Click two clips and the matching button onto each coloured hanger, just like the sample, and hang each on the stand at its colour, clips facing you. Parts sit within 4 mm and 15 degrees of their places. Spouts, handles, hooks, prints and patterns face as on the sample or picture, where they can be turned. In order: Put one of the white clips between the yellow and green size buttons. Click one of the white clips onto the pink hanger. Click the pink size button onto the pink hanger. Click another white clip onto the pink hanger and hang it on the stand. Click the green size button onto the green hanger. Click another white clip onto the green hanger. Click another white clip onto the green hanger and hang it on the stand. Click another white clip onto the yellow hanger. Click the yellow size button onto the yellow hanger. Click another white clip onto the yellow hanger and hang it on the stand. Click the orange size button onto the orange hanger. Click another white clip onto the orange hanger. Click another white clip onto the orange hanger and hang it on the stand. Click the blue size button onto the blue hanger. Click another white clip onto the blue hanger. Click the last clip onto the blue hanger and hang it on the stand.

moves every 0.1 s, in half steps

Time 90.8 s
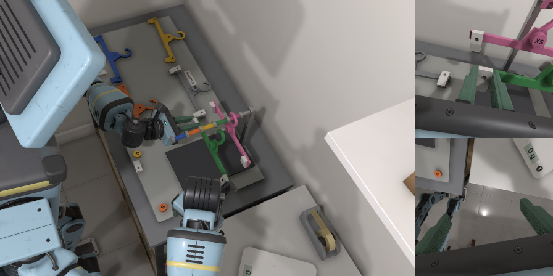C560 R519751330500600500577500436110e505719258 L518789432585531542544500410021e418771463

L543444505521502458500
L526456515517502468500
L513474509509500480500
L505490503504500491500
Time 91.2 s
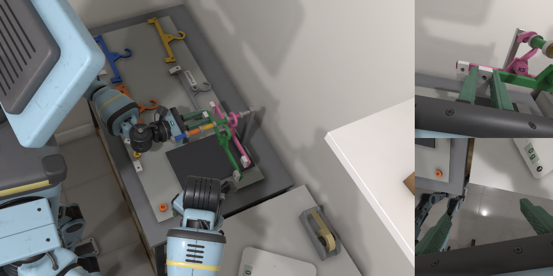C560 R519751331500600500577500436110e505719258 L526778432590501544544500410021e421770461

L502498501
hold
hold
hold
hold
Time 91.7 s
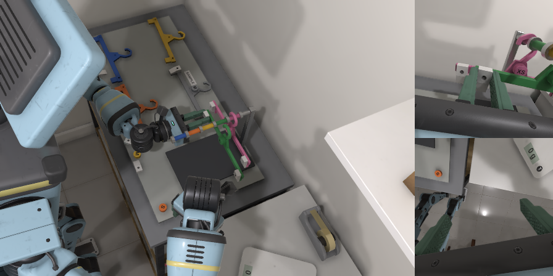C560 R519751330500600501577501436110e505719258 L527778433590500544544500410021e421770461

L495496511498500499500
L490492522498498499500
L485492529498498499500
L483498532
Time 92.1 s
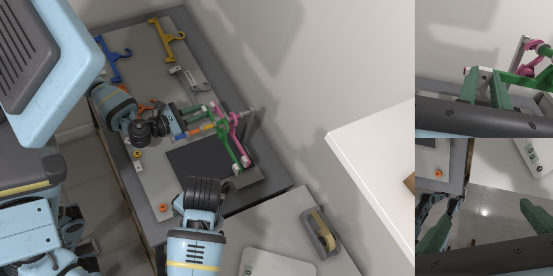C560 R519751330500600501577501436110e505719258 L524777437590500545545500410021e419770464

L485510529e483494522
L488518521
L493524514
L497524505
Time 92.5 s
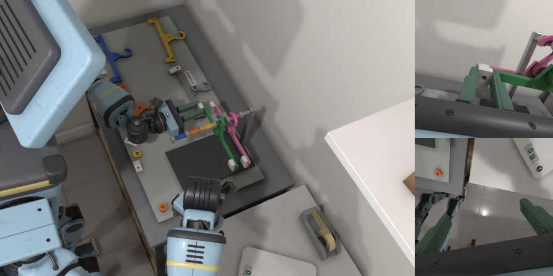C560 R519751330500600501577501436110e505719258 L522781442590500545545499410021e415770467

L499520502
L500514500
hold
L500504500
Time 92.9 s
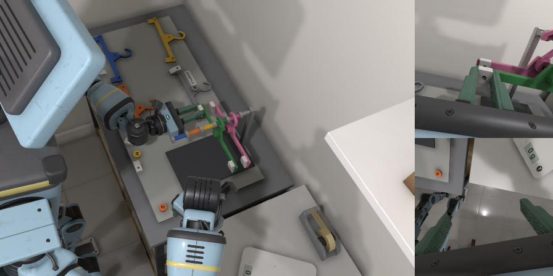C560 R519751330500600501577501436110e505719258 L522783441590500545545499410021e415771466

hold
hold
L499502502502500501522
hold
hold
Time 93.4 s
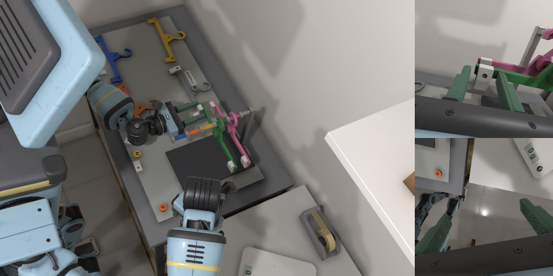C560 R519751330500600500577501436110e505719258 L522784442590500545545499410043e414771466

hold
hold
hold
L486500493
L468502483501500503495
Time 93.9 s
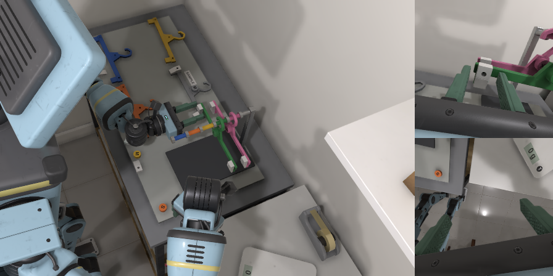C560 R519751330500600501577501436110e505719258 L520783441590500544544500410042e414771466

L442510468504502515500e476504510
L425518457508504532500e473500515
L432528454516510554500e485490519
L445540456521518572500e503480521
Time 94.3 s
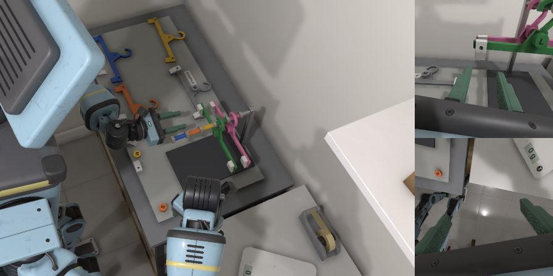C560 R519751330500600501577501436110e505719258 L506788432589523540536520409038e409771469

L451544455524528579500e516470523
L451546455521536579500e524466521
L449544454519544576500e527460521
L446544452514550572500e530460520
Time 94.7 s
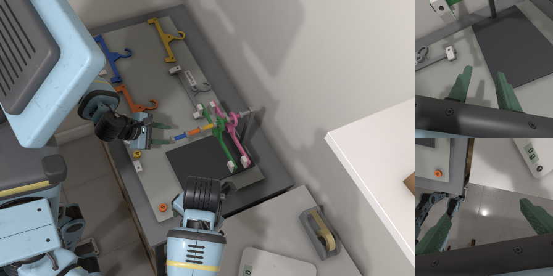C560 R519751330500600500577501436110e505719258 L495797422573565523491543410038e413764474

L446540452509556569500e528458519
L444540450504562565500e527460518
L444534450499566559500e523460516
L443536452493568553500
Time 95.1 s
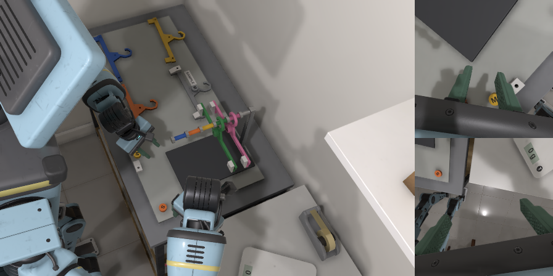C560 R519751330500600500577501436110e505719258 L482805411541591498435528429038e419756478

L448530453488568547500
L451526458483562539500
L464518468484546528500
L479510481489528517500
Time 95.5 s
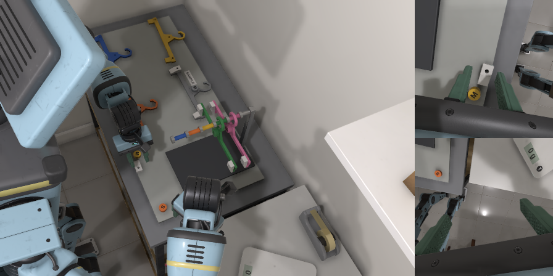C560 R519751330500600500577501436110e505719258 L473810403512597477408502460038e421752478

L490504491
L497502498499504502500
L500500500
hold
L500502500
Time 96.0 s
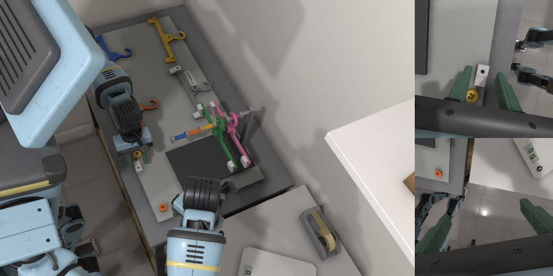C560 R519751330500600501577501436110e505719258 L472811403510597476407500463038e422752478

L500510500500498500500
L500518500
L500530500500498500500
L502540501
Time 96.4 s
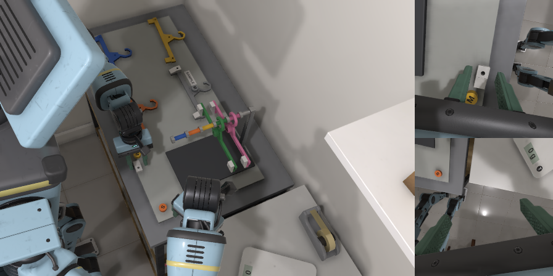C560 R519751330500600501577501436110e505719258 L472814403510597476407500462038e421753477

L500534500500498500500
L500522500
L500510500
L500504500
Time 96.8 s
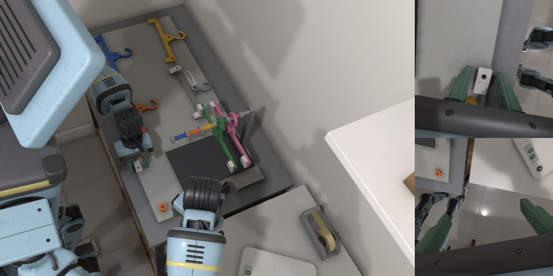C560 R519751330500600501577501436110e505719258 L472820403510597476408500461038e420756476

hold
L500500500500500500463
hold
hold
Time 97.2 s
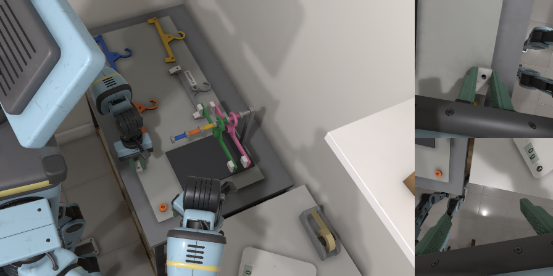C560 R519751330500600501577501436110e505719258 L472820403510597476408500461021e420756476

hold
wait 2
L500484500
L502466504500498500500
L505444525502490501500
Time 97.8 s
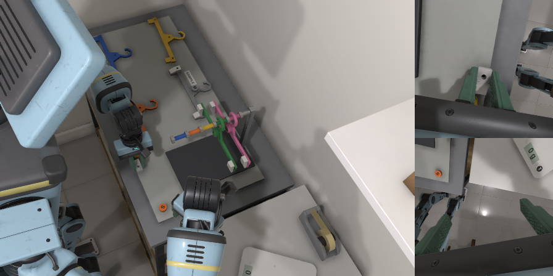C560 R519751330500600501577501436110e505719258 L473816403511596476408500461021e420755477

L508436556502480504500
L515456592504468505500e469458542
L521486620504458505500e457464543
L523500634504452505500
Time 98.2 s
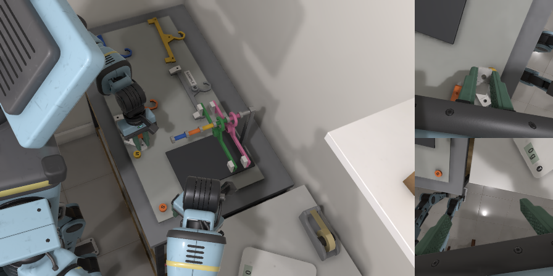C560 R519751330500600501577501436110e505718258 L476807421512597481419499441021e414746485

L523504634504452505500
L523502634503452502500
L523502631504452501500
L522502633504452501500
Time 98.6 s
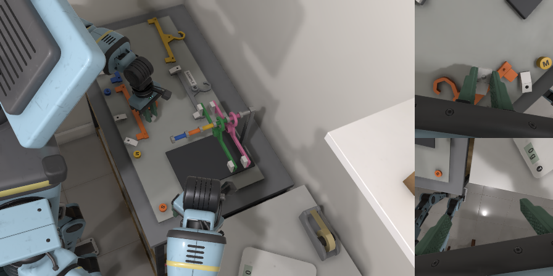C560 R519751330500600501577501436110e505719258 L481808450515598489446499416021e404743491

L523502631503452499500
L523502634503452499500e486482510
L523502631501452498500
L523500631502452497500
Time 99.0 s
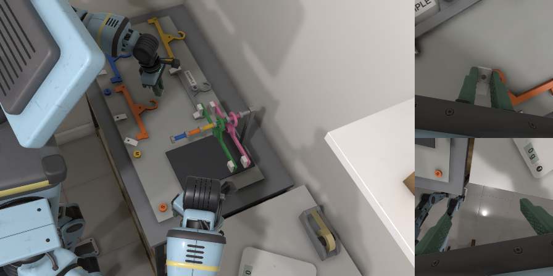C560 R519751330500600501577501436110e505718258 L485808475518598495474500403021e401739493

L523502631502452497500
L524500632502452494500
L523500631502454494500
L523500624502456494500
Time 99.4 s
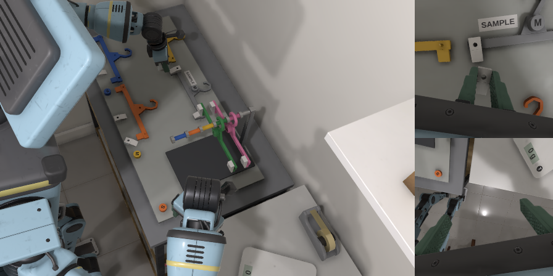C560 R519751330500600500577501436110e505718258 L491809507521598504515501401021e405739492

L520502610502460494500
L514502579502470494500
L511500548501482496500
L507498522501492498500
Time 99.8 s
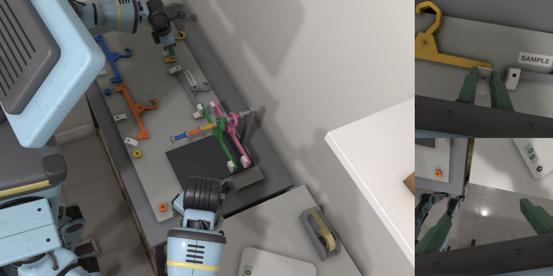C560 R519751330500600500577500436110e505718258 L494809526524597509537500407021e413739489

hold
hold
hold
hold
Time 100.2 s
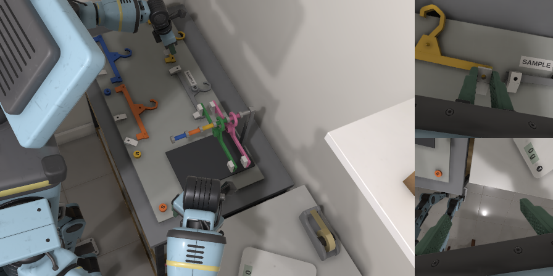C560 R519751330500600501577501436110e505718258 L494809526523597510538500407021e413739489

L500512500
L501522498499502502500
L502530497
L502530497499502502500
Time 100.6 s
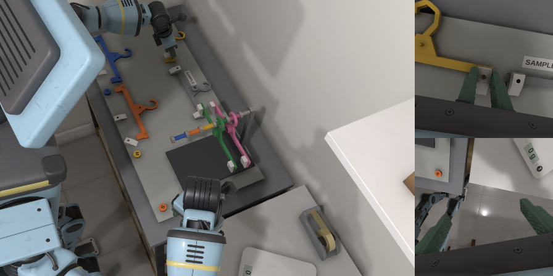C560 R519751330500600500577501436110e505718258 L494814526523597509537500407021e415741487

L504526498
L504518501
L503516502
L502520501
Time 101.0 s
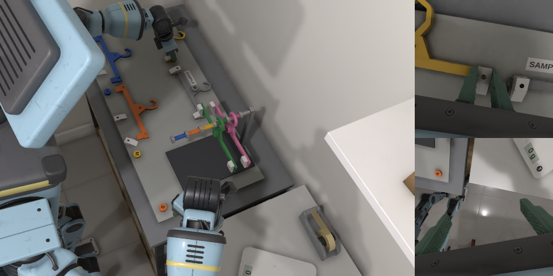C560 R519751330500600501577501436110e505718258 L495818526523597508537500407021e418743485

L499522502
L497526501
L497530501501500503500
L497534501
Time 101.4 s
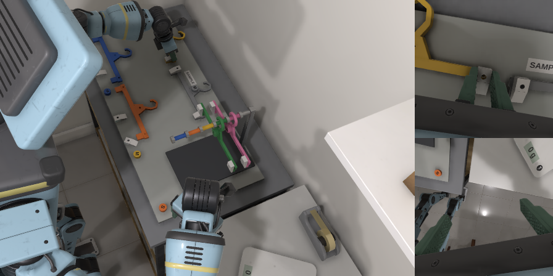C560 R519751330500600501577501436110e505718258 L495818526523597509537500407021e419743484

hold
hold
hold
hold
L499520502
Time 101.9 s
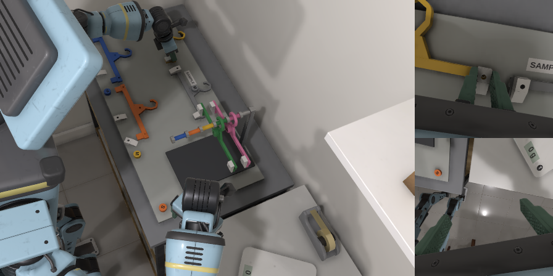C560 R519751330500600501577501436110e505719258 L495818526523597509537500407021e420743484

L500506500e496494507
L498478499
L498450492
L500446461500498500500
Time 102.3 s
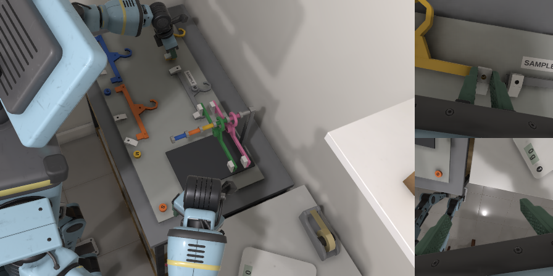C560 R519751331500600501577500436110e505719258 L495812525522597509537500407021e416741487

L495468425
L493488399500498500500
L492494383500496500500
L491500371500496500500e477504506
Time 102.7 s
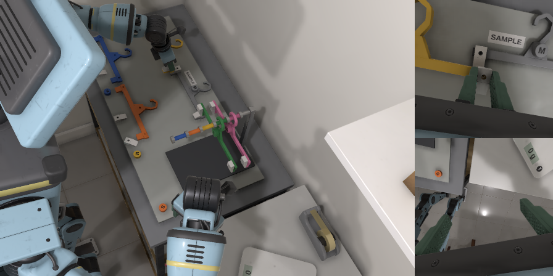C560 R519751330500600501577501436110e505719258 L494809505522597510539500408021e407740491

L491502366500496500500e490506501
L493502367e502512494
L492504365500496500500e512518489
L494512380e518522483
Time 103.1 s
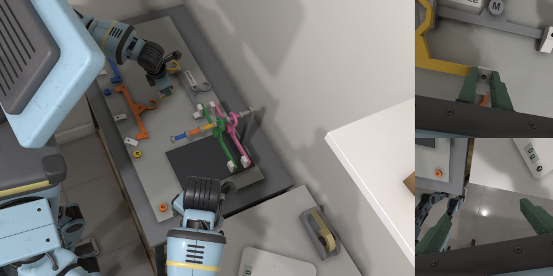C560 R519751330500600501577501436110e505718258 L492809473522597511542501409021e406742490

L495536415e518528481
L498546453e512526482
L498542482e505520489
L499524497500498500500
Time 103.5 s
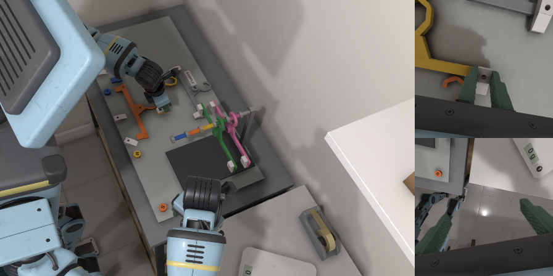C560 R519751330500600501577501436110e505718258 L491816464522597511542500409021e409748487

L498512499
hold
hold
hold
L499502502500500500511
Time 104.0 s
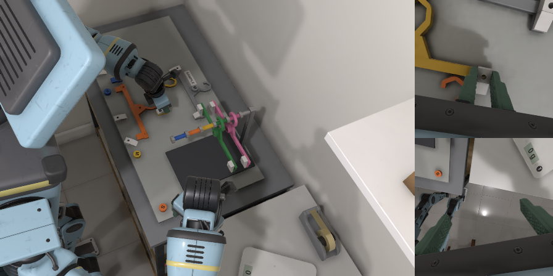C560 R519751330500600501577501436110e505718258 L491818464522597511543500410021e409748487

hold
hold
L500500500
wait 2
L500484500
